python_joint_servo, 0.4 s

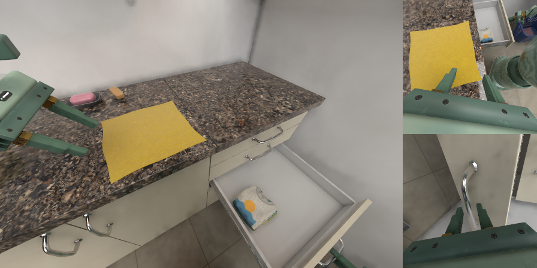R joints -29 47 -6 67 0 43 -83, 248 -521 34, 80 15 -59, 53 30 79, 32. L joints 88 78 -38 132 147 -101 6, 416 238 544, 20 -51 -83, -98 -16 -14, 60. Torso joints 168. Base. Head 0 46. Camera 229 0 742, 70 0 -72, 0 -100 0
right.servo_j([-0.510, 0.819, -0.097, 1.170, 0.005, 0.745, -1.445])
right.gripper.move(0.032)
left.servo_j([1.529, 1.356, -0.665, 2.304, 2.570, -1.757, 0.109])
left.gripper.move(0.060)
torso.move(0.168)
base.move(0.000, 0.000, 0.000)
head.move(0.001, 0.800)

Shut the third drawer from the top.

right.servo_j([-0.443, 0.810, -0.135, 1.130, -0.011, 0.734, -1.430])
head.move(0.000, 0.799)
